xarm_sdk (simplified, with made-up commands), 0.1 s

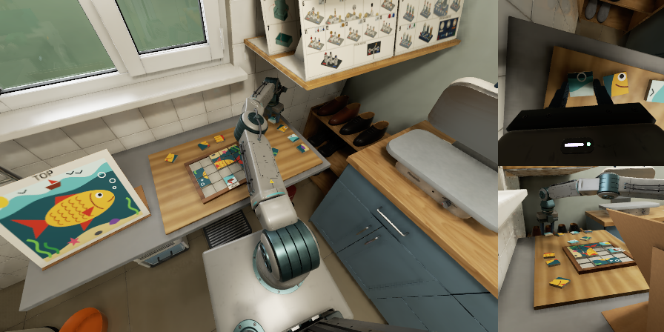R 742 -305 884, 11 -22 -97, -90 -44 0, 47. Camera -6 124 1537, 57 -21 -79, -35 -94 0
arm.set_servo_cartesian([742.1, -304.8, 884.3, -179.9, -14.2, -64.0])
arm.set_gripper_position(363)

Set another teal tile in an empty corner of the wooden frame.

arm.set_servo_cartesian([734.0, -292.4, 898.1, -179.9, -14.2, -62.0])
arm.set_gripper_position(287)
